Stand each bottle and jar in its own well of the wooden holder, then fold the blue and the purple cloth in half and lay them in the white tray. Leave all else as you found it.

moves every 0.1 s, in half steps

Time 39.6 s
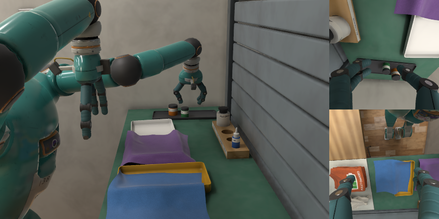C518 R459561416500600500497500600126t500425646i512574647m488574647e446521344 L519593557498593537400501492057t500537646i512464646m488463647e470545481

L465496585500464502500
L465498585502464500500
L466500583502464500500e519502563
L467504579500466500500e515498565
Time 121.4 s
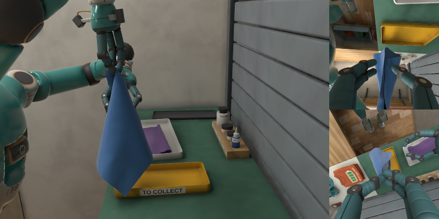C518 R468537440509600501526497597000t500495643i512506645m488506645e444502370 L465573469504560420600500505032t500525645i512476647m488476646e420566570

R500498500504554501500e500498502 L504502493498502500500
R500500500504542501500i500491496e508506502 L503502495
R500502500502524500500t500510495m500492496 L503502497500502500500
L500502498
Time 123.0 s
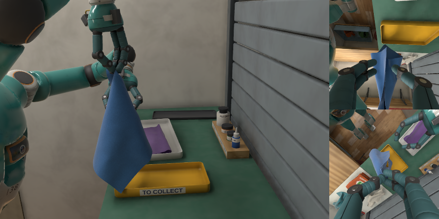C518 R468537440509600500560495580000t500495643i512506645m488505645e445502371 L465574468503559419600500504032t500525645i512476647m488476646e421567569

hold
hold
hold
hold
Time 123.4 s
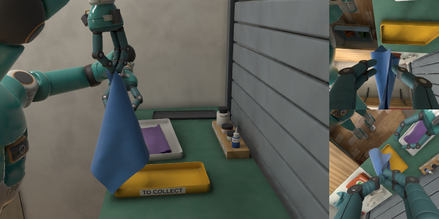C518 R468537440509600500560495580000t500495643i512506645m488505645e445502371 L465574468503559419600500504032t500525645i512476647m488476646e421567569

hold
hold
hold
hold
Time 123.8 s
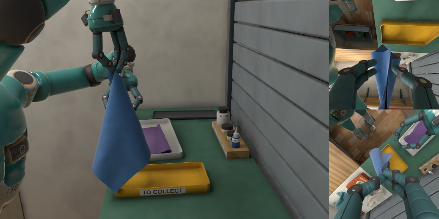C518 R468537440509600500560495580000t500495643i512506645m488505645e445502371 L465574468503559419600500504032t500525645i512476647m488476646e421567569

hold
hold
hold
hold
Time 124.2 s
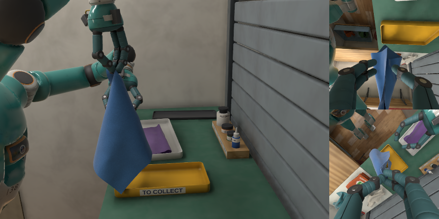C518 R468537440509600500560495580000t500495643i512506645m488505645e445502371 L465574468503559419600500504032t500525645i512476647m488476646e421567569

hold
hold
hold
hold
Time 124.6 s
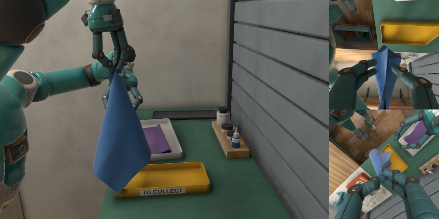C518 R468537440509600500560495580000t500495643i512506645m488505645e445502371 L465574468503559419600500504032t500525645i512476647m488476646e421567569

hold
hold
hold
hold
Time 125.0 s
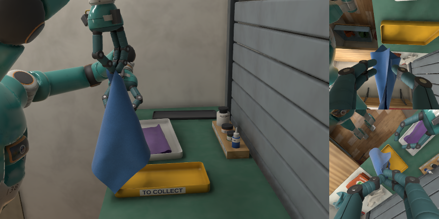C518 R468537440509600500560495580000t500495643i512506645m488505645e445502371 L465574468503559419600500504032t500525645i512476647m488476646e421567569

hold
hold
L508508493498506500500
L515518487498514502500t500496499i500503499m500502499
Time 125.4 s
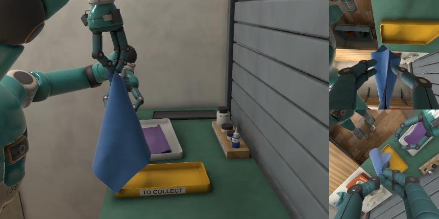C518 R468537440509600500560495580000t500495643i512506645m488505645e445502371 L466575467501558419600500501032t500525645i512476647m488476646e422568569

L521528480496520501500t500499500i500501500m500499500
L524532476496522499500t500497499i500503499m500502499
L520532476498520500500t500501501i500500501m500500501
L512526474498514500500
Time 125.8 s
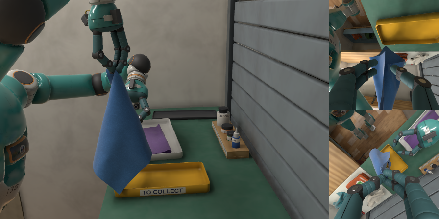C518 R468537440509600500560495580000t500495643i512506645m488505645e445502371 L470581462488556418599500486029t500524645i512478646m488477646e430575561

L504524472498508500500
L500524471e514508485
L499524469
L495522468
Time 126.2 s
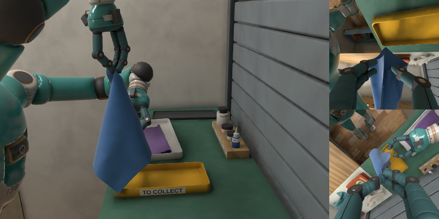C518 R468537440509600500560495580000t500495643i512506645m488505645e445502371 L470586456486556418599500483031t500525646i512477647m488477647e433578558

L494520470
L495516474
L497510485
hold
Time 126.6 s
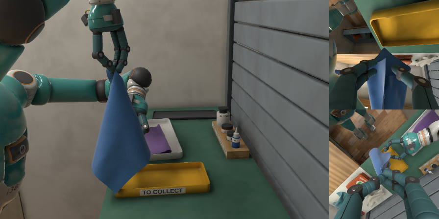C518 R468537440509600500560495580000t500495643i512506645m488505645e445502371 L469589451486556418599500483031t500525646i512477647m488477647e435581555

hold
L500500500t500495500i500506500m500505500
Lt500494500m500506500
Lt500494500i500506500
Lt500494500i500507500m500506500
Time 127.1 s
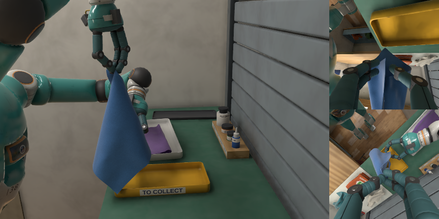C518 R468537440509600500560495580000t500495643i512506645m488505645e445502371 L469589451486556418599500483020t500519646i512483647m488482647e435581555

Lt500494500i500506500m500506500
Lt500494500i500507500m500506500
Lt500494499i500507499m500506499
Lt500494499i500507499m500506499
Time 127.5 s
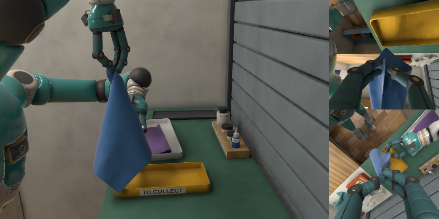C518 R468537440509600500560495580000t500495643i512506645m488505645e445502371 L469589451486556418599500483006t500512646i512491647m488489647e435581555

Lt500494500i500506500m500506500
hold
Lt500496500i500505500m500504500
Lt500494499i500507499m500506499
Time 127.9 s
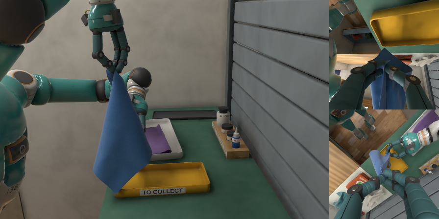C518 R468537440509600500560495580000t500495643i512506645m488505645e445502371 L469589451486556418599500483000t500509646i512494648m488492647e435581555

Lt500493499m500507499
Lt500498499
Lt500495498i500505498m500503499
Lt500489495i500510495m500508496
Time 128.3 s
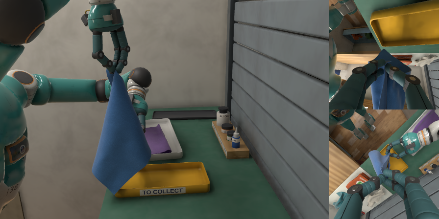C518 R468537440509600500560495580000t500495643i512506645m488505645e445502371 L469589451486556418599500483000t500510647i512495648m488493648e435581555

Lt500483492i500514493m500512494
Lt500480490i500517492m500515493
hold
Li500515493m500513494
